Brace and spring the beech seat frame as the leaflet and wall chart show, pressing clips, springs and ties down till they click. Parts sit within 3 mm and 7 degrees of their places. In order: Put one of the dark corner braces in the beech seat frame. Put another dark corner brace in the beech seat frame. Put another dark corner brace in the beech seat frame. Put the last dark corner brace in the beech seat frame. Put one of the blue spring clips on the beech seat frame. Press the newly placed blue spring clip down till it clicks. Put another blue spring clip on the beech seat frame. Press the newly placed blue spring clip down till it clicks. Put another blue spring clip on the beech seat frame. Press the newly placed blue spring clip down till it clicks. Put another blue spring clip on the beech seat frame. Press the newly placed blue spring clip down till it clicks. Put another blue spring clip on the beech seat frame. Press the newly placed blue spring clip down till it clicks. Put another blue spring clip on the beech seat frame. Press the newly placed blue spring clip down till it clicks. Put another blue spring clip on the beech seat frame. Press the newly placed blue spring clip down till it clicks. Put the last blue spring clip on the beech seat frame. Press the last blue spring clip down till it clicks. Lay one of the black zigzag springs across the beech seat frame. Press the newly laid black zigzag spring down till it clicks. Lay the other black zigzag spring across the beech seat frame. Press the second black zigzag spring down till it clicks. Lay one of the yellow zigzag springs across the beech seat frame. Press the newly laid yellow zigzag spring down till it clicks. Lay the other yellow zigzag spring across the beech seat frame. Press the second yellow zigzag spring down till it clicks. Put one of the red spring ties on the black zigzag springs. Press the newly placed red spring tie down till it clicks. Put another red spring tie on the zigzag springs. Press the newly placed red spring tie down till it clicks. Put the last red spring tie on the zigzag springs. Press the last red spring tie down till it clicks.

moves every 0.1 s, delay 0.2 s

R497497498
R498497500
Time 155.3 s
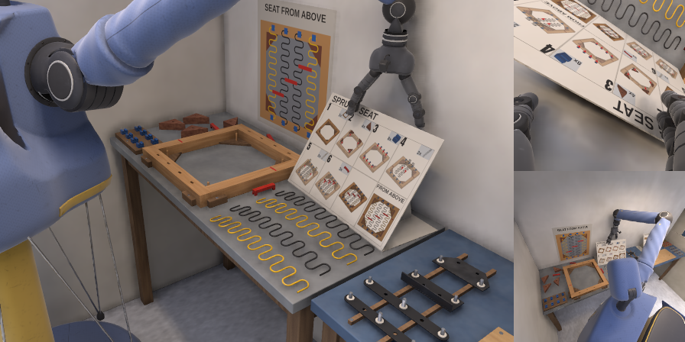C527 R587610547500600499417500556152t500408677i515590678m485590678e514498467

R499494500e503499502
R499490500e503494501
R498486500e503490501
R498482500e503486502
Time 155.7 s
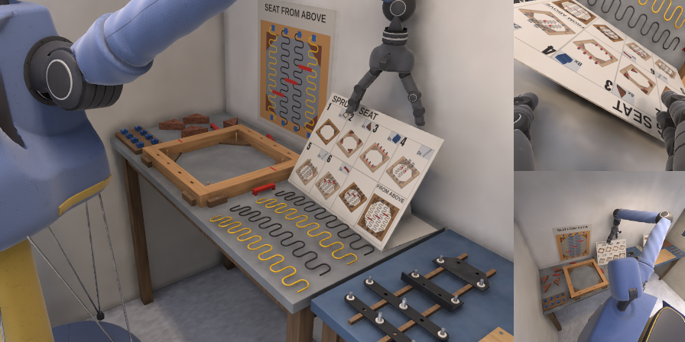C527 R587608547500600499417500556152t500408677i515590678m485590678e514496467

R498477500e502482502
R498474500e502480502
R498471499e501479502
R499473499e501480502
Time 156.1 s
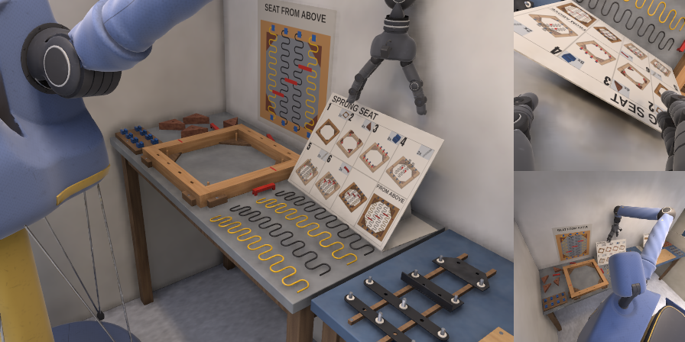C527 R586601547500600499417500556152t500408677i515590678m485590678e513490467

R499477500e502482503
R498480500e503484502
R498479500e503483502
R498477500e503482502
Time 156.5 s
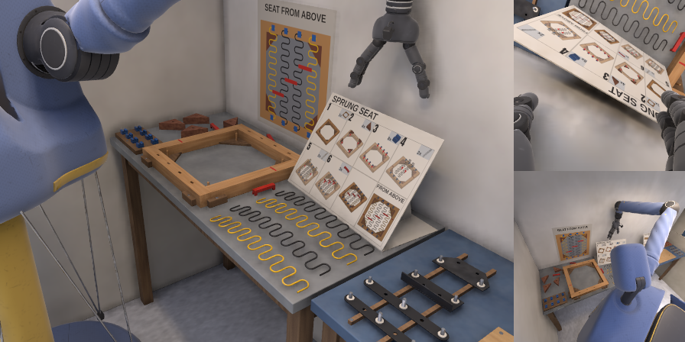C527 R587590547500600499417500555152t500408677i515590678m485590678e513480467

R498478500e503482502
R498478499e503482502
R498478499e503482502
R498477500e503482502
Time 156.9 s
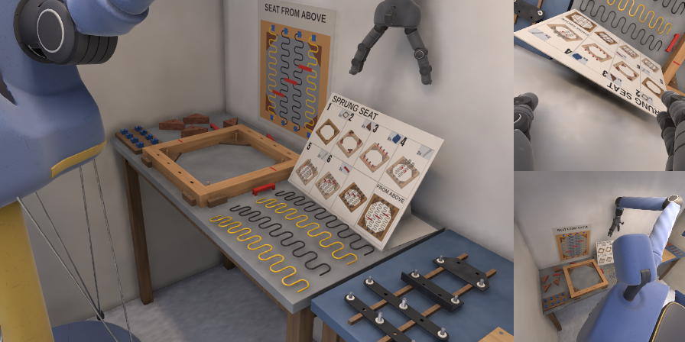C527 R586582547500600499417500556152t500408677i515590678m485590678e513471467

R498478500e503483502
R499479500e503483502
R499477500e503482502
R498476500e502481502
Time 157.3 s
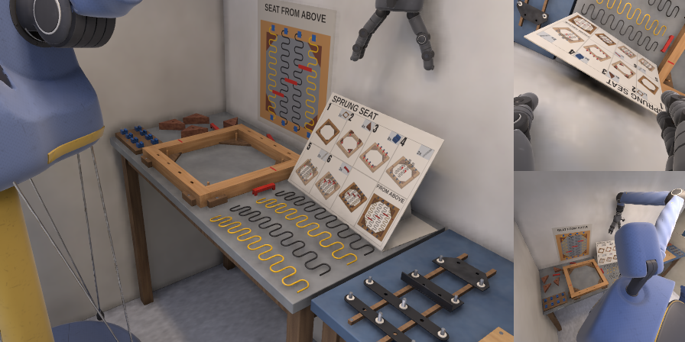C527 R587571547500600499417500556152t500408677i515590678m485590678e513460467

R498477500e502481502
R498479499e503483502
R498479499e503483502
R498478500e503482502
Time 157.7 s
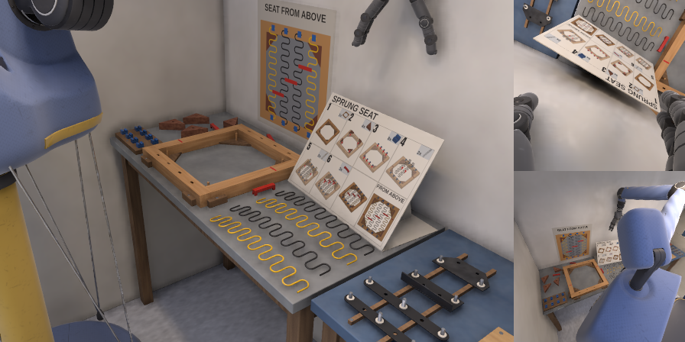C527 R587562547500600499417500556152t500408677i515590678m485590678e513451467

R498477500e503482502
R498477500e503482502
R498477500e503482502
R498477500e503481502
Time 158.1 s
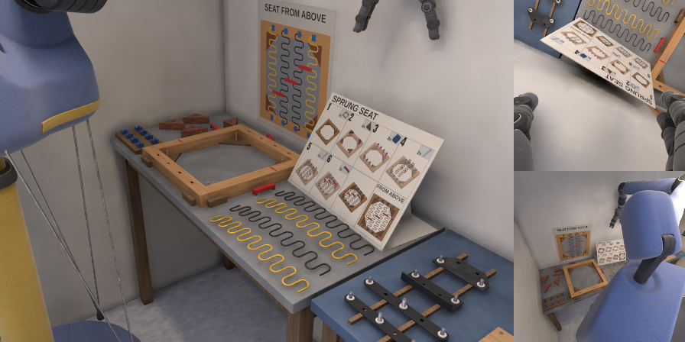C527 R587553547500600499417500556152t500408677i515590678m485590678e513442467

R498476499e503481502
R498477499e503481502
R498478500e503482502
R498481500e504483502
